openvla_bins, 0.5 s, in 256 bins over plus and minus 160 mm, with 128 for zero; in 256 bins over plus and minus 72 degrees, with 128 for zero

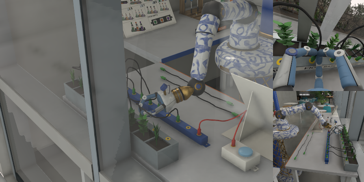R 15 84 1743, -91 40 -13, -27 -31 91, 2, tips 0 -13 133, 3 2 135, -8 6 132. Base. Camera 1013, -5 -88 -47

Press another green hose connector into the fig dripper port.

130 128 129 128 128 128 0 128 128 128 128 128 128 128 128 128 128 128 128
